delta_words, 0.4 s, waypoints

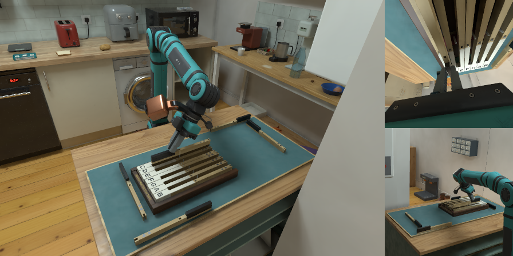R -50 527 664, -48 83 -29, 52 0 -85, 10. Camera 1520, 2 55 83, 100 -4 0

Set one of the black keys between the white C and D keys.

R down 2 away 2 tipaway 0 close 10
